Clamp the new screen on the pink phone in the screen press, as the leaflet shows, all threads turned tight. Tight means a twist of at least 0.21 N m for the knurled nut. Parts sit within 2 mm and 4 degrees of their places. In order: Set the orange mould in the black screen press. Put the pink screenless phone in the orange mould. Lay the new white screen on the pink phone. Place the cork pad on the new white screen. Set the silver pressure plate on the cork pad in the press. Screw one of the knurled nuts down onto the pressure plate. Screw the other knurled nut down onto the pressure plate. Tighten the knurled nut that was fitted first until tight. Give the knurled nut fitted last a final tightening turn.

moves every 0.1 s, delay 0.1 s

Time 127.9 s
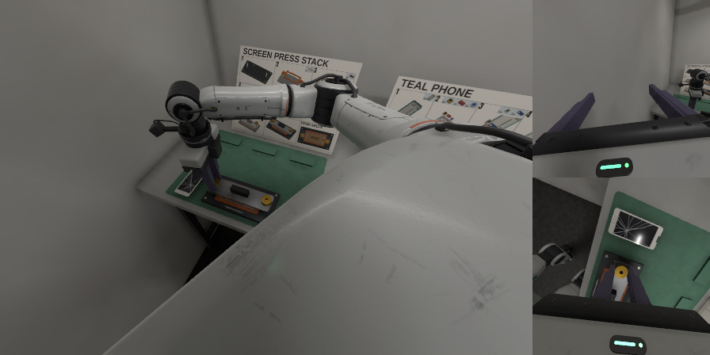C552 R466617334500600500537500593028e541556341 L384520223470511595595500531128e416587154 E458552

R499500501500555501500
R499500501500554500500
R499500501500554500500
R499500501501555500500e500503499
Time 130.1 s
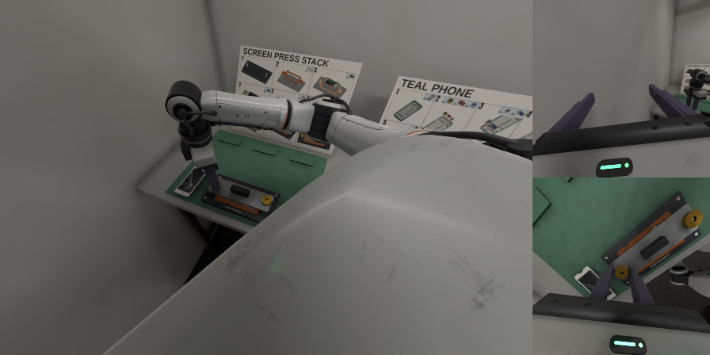C554 R464617332500600500541500409037e538563336 L382519221469511595595500531128e414586151 E458552

R500500500500456500500
R500500499500450500500
R500500499500449500500
R500500500501449500500
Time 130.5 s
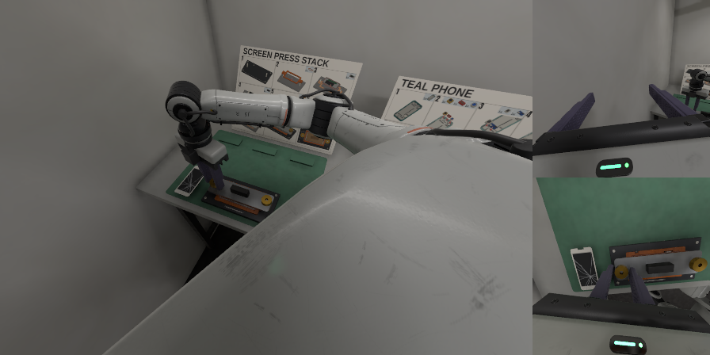C554 R464617331500600500591500458037e538560337 L382519221469511595595500531128e414586151 E458552

R500500500500449500500
R500500500500449500500
R500500500500449500500
R500500500500449500500
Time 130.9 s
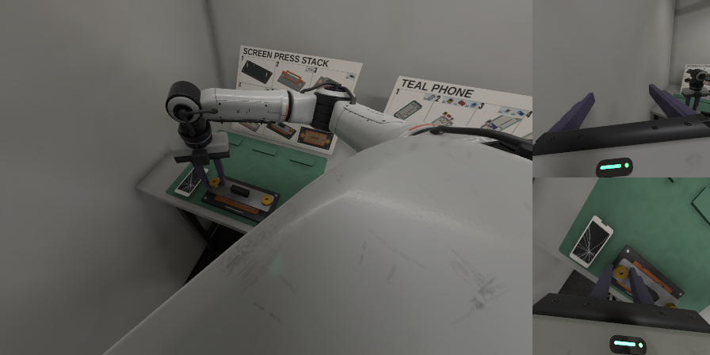C554 R464617331500600500597500524037e538558338 L382519221469511595595500531128e414586151 E458552

R500500500500449500500
R500500500500449500500
R500500500500449500500
R500500500500449500500
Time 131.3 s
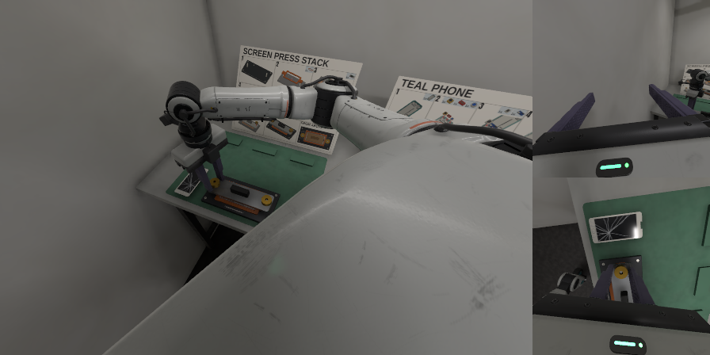C554 R464617331500600500543500590037e539554339 L382519221469511595595500531128e414586151 E458552

R500500500500457500500
R500499501500477500500
R500500500
hold
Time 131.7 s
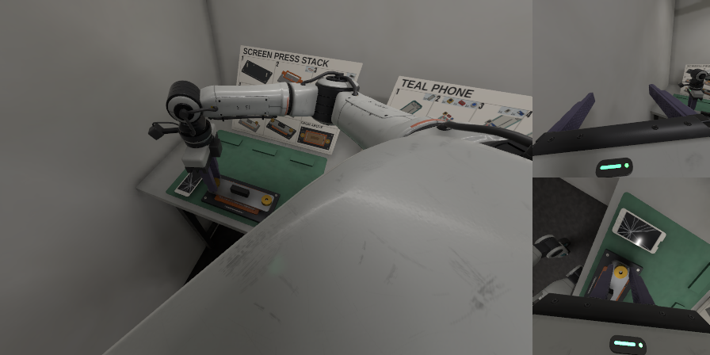C554 R464617332500600500505500600037e539553340 L382519221469511595595500531128e414586151 E458552

R500500500500500500486
R500500500
hold
hold
hold
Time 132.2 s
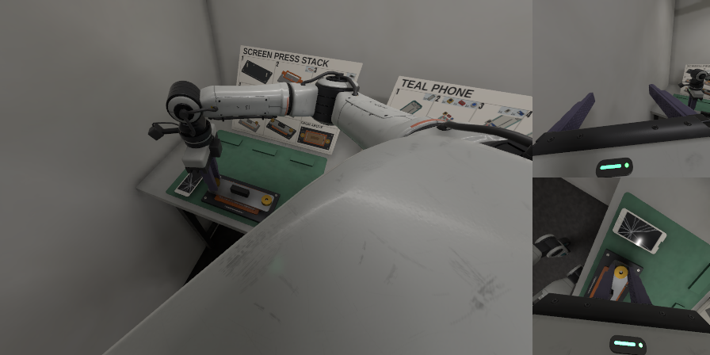C554 R464617331500600500504500600029e539553340 L382519221469511595595500531128e414586151 E458552

hold
R500500501500508500493
R500500501500528500504
R500500501500545500500
R500500501500551500500
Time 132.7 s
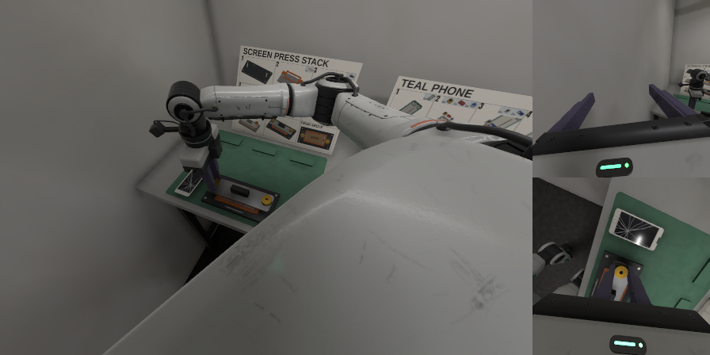C552 R460618334500600500523500597029e535556342 L378521223469511594595500531128e411588154 E458552

R500500501500551500500
R500500501500551500500
R500500501500551500500
R500500501500551500500
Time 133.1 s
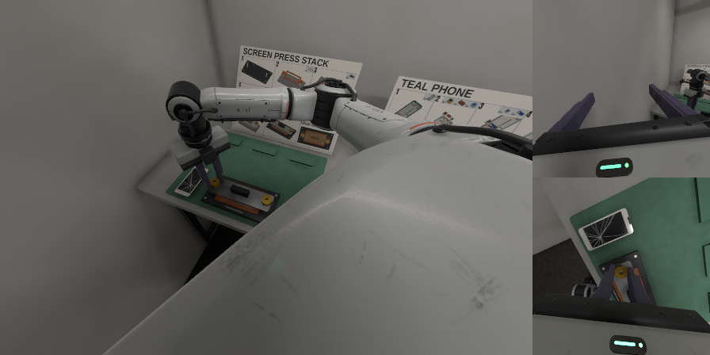C554 R464617331500600500585500553029e538556339 L382519221469511595595500531128e414586151 E458552

R500500501500551500500
R500500501500551500500
R500500501500552500500
R500500500501552500500
